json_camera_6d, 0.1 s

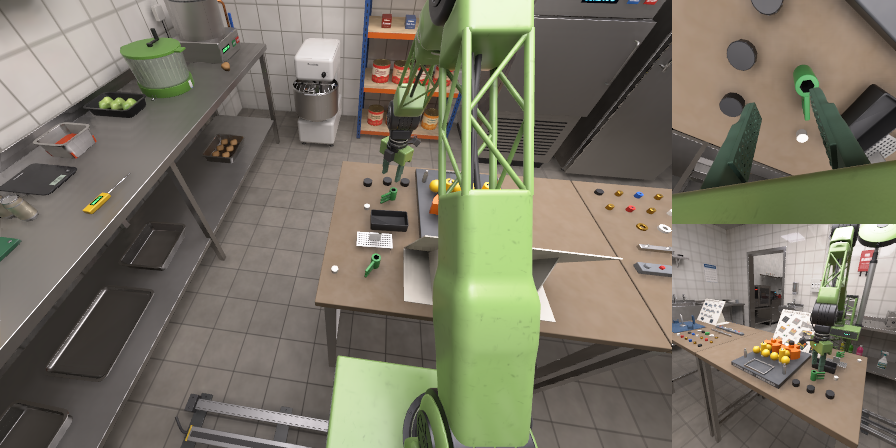R 207 -180 1040, 0 65 76, 64 58 -49, 52. Base. Camera 772, 0 -64 -77
{"arm": {"position": [0.207, -0.180, 1.040], "rotation": [0.765, -0.488, 0.420, 0.644, 0.584, -0.494], "gripper": 0.052}, "base": [0.000, 0.000, 0.000]}

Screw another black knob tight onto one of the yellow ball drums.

{"arm": {"position": [0.178, -0.189, 1.064], "rotation": [0.536, -0.647, 0.543, 0.844, 0.412, -0.343], "gripper": 0.052}, "base": [0.000, 0.000, 0.000]}
